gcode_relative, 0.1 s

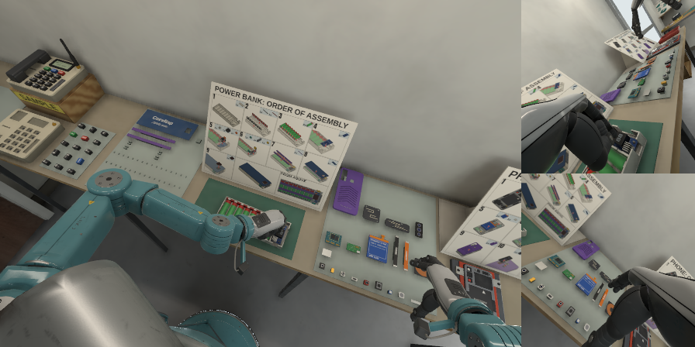R 400 -430 1007, 0 0 -100, 100 0 0, 96, tips 15 -12 123, 21 106 124, 4 106 125. L 458 -95 907, 20 -27 -94, -74 58 -33, 0, tips 21 -44 80, 17 -48 124, 6 -43 74. Base. Camera 202 -95 1620, 50 13 -86, 33 -94 5

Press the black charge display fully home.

T2 G91 G1 X-0.1 Y0.0 Z-4.5
